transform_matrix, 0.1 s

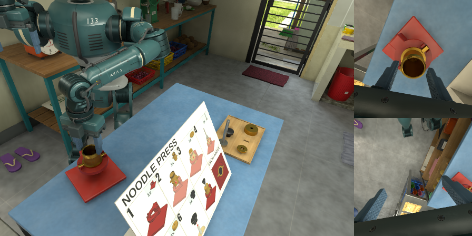R 327 -133 349, 0 0 -100, 0 100 0, 110. L 571 120 144, 1 1 -100, 29 96 1, 56. Base. Camera 1084 329 662, -79 8 -61, 5 100 7
right matrix: -1.000 0.001 0.000 0.327 0.001 1.000 0.002 -0.133 0.000 0.002 -1.000 0.349; gripper: 0.110
left matrix: -0.956 0.294 0.006 0.571 0.294 0.956 0.005 0.120 -0.004 0.007 -1.000 0.144; gripper: 0.056
base: 0.000 0.000 0.000

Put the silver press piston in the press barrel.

left matrix: -0.956 0.294 0.007 0.561 0.294 0.956 0.006 0.129 -0.005 0.008 -1.000 0.158
